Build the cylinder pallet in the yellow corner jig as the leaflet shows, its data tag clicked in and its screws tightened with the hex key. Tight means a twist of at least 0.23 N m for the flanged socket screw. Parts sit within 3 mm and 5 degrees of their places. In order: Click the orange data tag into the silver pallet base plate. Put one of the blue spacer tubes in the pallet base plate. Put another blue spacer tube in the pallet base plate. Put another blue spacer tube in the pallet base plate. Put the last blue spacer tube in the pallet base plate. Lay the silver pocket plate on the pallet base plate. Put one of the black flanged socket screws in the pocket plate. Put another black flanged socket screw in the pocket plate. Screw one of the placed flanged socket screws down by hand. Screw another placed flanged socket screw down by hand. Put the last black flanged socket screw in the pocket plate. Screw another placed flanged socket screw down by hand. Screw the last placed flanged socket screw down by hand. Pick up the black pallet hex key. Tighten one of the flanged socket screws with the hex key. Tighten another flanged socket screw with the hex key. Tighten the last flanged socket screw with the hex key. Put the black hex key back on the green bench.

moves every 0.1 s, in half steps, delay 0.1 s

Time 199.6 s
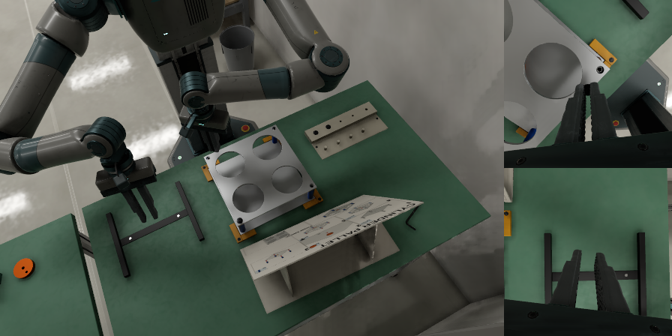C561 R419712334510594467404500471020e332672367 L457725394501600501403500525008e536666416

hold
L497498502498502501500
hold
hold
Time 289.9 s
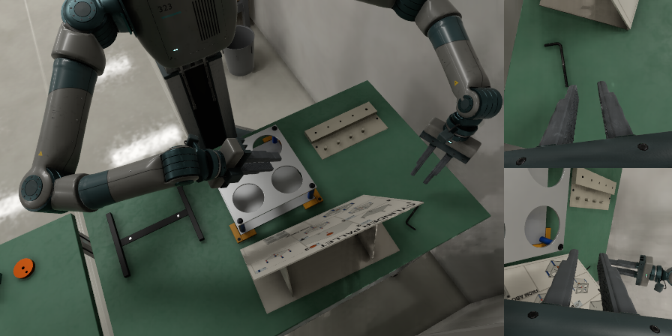C561 R503694363572560535554420526029e372673338 L607731366479595479427499568029e600652459

L509538463e471524441
L502524486
L499510496
hold
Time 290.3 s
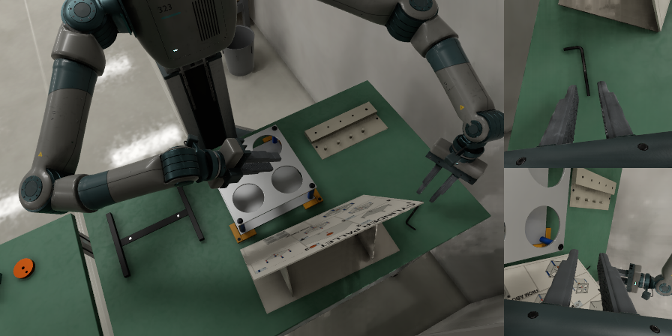C561 R503694363572559535554420526029e372673338 L612739355480596479427499568029e595656447

hold
hold
L492514496500500500491
L488532491
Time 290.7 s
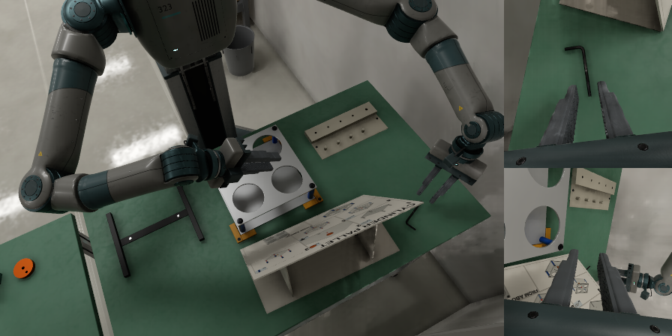C561 R503694363572559535554420526029e372673338 L612739354480596479426500568029e594656447

L483552485
L484562482
L485556484
L487542490
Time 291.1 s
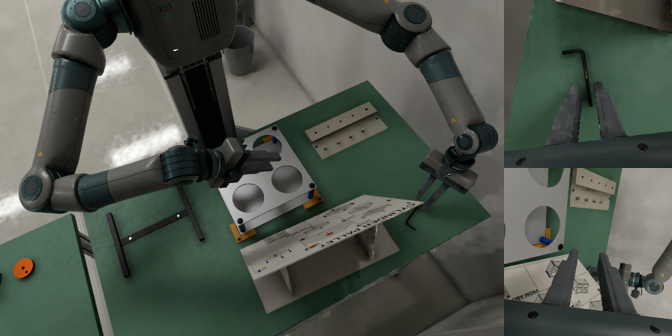C561 R503694363572560535554420526029e372673338 L610749352480596479427499568020e592661443

L492522496
L496508501
hold
hold
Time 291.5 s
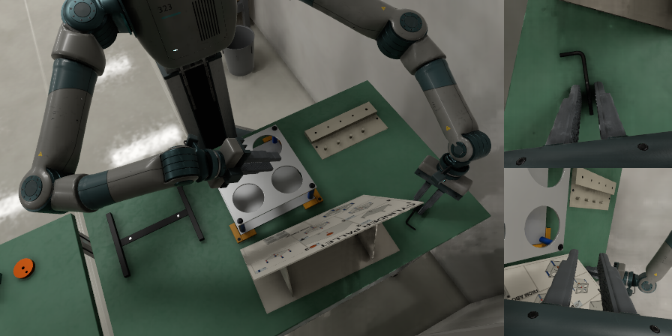C561 R503694363572559535554420526029e372673338 L609753351480596479426500568020e589664441

L498498501500500500480
hold
hold
hold
